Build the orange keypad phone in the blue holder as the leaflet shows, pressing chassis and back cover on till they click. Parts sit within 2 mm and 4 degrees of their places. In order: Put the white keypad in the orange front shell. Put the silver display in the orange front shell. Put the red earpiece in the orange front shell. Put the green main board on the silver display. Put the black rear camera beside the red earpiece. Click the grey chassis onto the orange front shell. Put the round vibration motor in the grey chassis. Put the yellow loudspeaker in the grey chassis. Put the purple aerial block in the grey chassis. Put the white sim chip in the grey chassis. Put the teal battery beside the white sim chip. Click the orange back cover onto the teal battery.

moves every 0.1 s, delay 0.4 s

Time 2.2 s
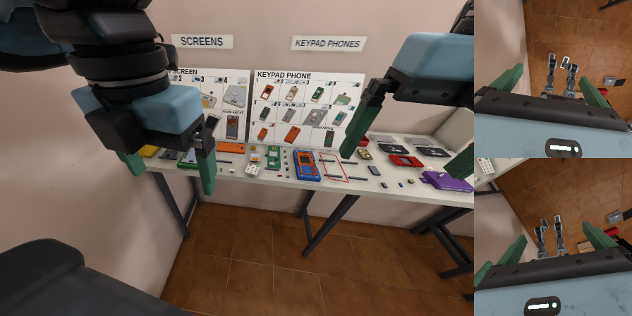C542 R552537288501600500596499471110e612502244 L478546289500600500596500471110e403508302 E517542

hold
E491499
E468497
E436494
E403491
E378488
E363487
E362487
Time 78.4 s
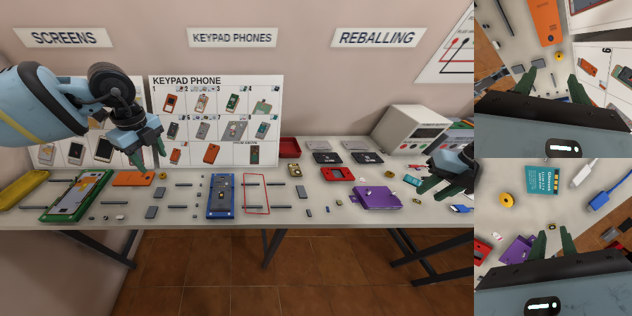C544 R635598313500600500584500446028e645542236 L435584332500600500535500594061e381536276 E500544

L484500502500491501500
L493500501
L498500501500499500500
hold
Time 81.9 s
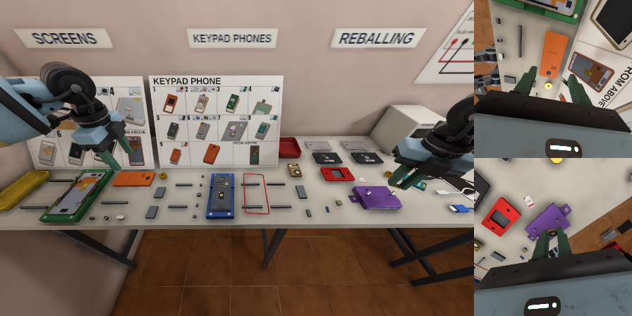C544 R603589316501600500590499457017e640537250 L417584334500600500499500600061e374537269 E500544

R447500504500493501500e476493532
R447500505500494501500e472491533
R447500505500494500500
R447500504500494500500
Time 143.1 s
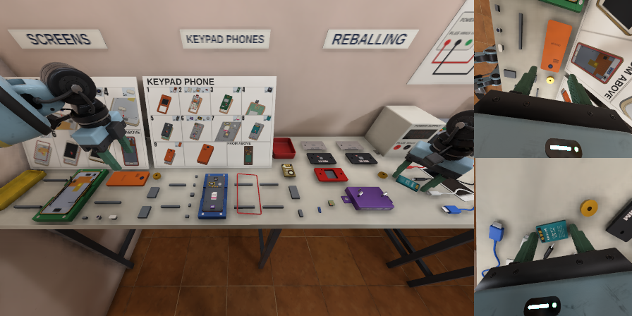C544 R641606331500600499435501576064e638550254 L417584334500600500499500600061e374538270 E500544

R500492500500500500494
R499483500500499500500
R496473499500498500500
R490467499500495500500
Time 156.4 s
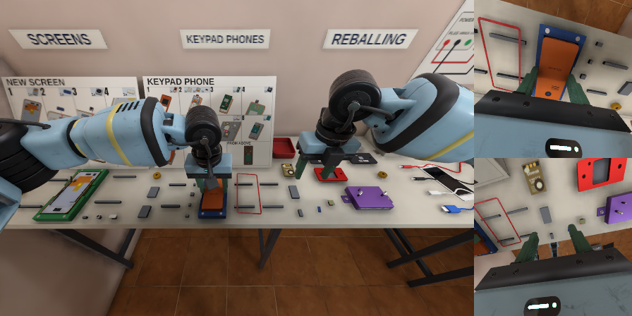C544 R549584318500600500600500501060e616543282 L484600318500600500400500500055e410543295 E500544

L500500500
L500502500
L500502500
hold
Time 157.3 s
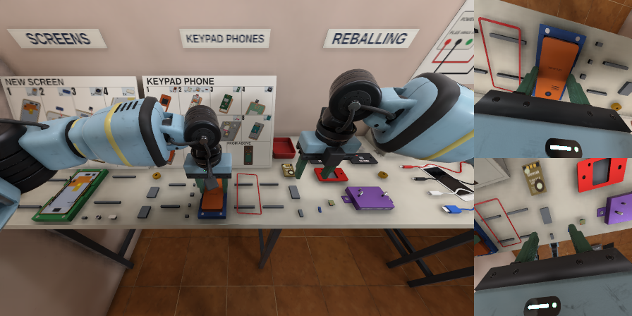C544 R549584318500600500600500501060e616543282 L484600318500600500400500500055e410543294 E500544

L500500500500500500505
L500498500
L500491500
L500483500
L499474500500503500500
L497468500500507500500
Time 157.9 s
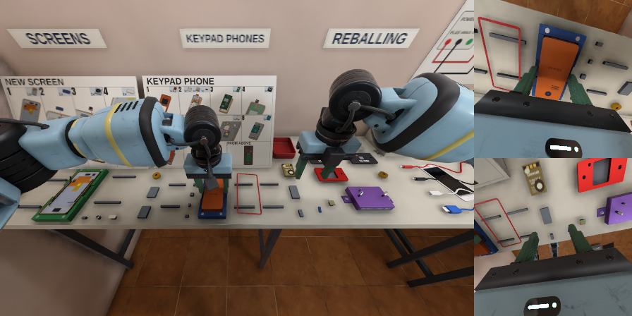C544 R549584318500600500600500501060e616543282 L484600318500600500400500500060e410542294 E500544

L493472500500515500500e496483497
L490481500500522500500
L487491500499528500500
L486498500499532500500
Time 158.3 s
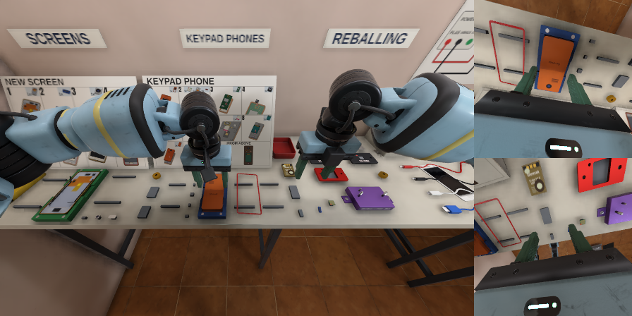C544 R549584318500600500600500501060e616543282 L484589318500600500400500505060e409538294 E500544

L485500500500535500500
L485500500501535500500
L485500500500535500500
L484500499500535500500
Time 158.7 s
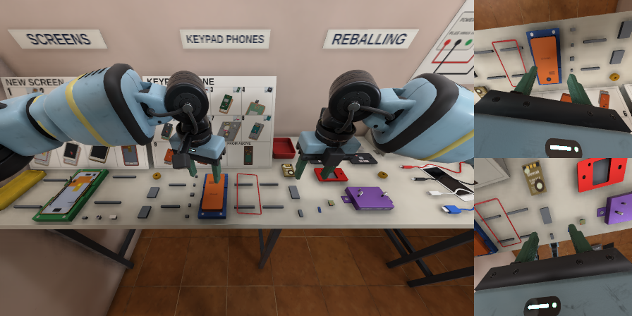C544 R549584318500600500600500501060e616543282 L478584318500600499413501550060e405536292 E500544

L484500499500535500500
L484500500500535500500e487500493
L485500500500535500500e488498493
L485500500500535500500
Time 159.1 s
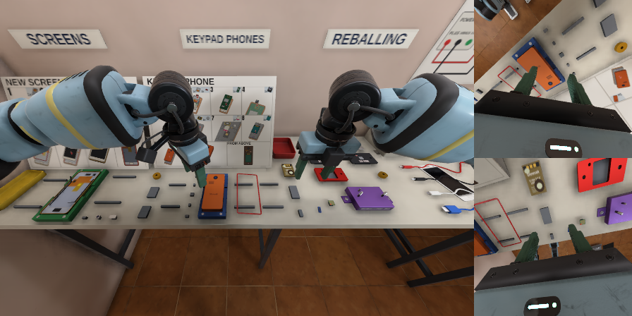C544 R549584318500600500600500501060e616543282 L471584318500600500450500587060e400537290 E500544

L485500500500535500500
L485501500500535500500
L485500500500535500500
L485500500500535500500
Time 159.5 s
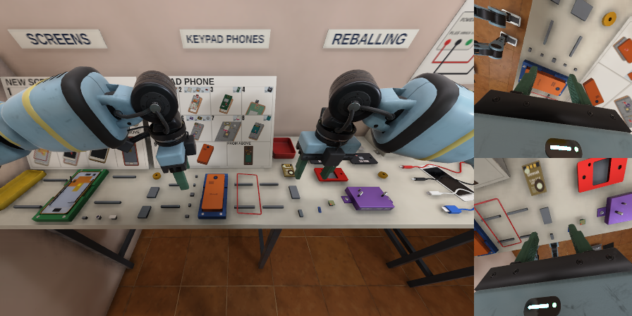C544 R549584318500600500600500501060e616543282 L465584318500600500494500600060e394538287 E500544

L485500500501535500500
L485500499501535500500
L484500500500535501500e488499491
L484500500500534501500
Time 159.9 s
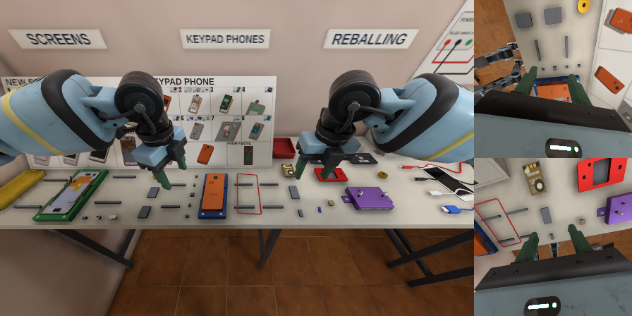C544 R549584318500600500600500501060e616543282 L458584318500600500545500589060e389539284 E500544

L485500500500534500500
L485501500500534500500
L487500500500531500500
L489500500500527500500
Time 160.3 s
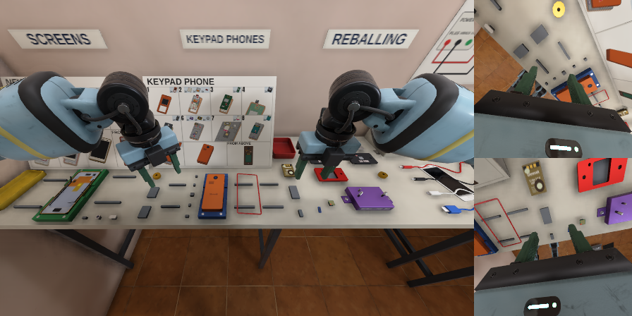C544 R549584318500600500600500501060e616543282 L452584318499600500584500555060e385540280 E500544

L492500500500519500500
L495500500500511500500
L498500500500505500500
hold
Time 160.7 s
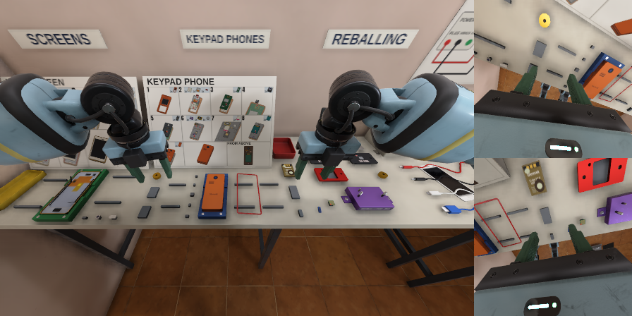C544 R549584318500600500600500501060e616543282 L446584318500600500599500511060e381541277 E500544

hold
hold
hold
hold
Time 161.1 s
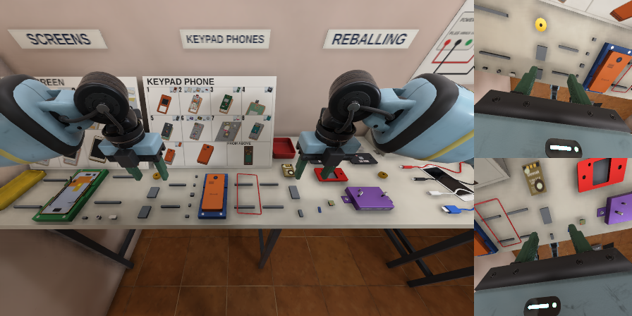C544 R549584318500600500600500501060e616543282 L445584318500600500600500501060e380542276 E500544

hold
hold
hold
hold
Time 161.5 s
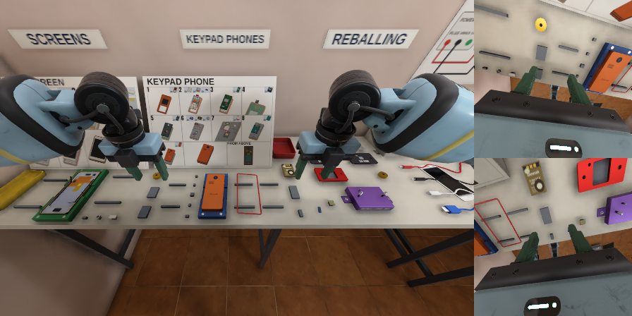C544 R549584318500600500600500501060e616543282 L445584318500600500600500501060e380542276 E500544

hold
hold
hold
hold
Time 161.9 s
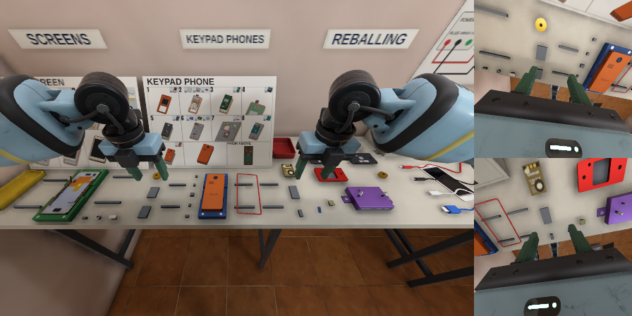C544 R549584318500600500600500501060e616543282 L445584318500600500600500501060e380541276 E500544

done
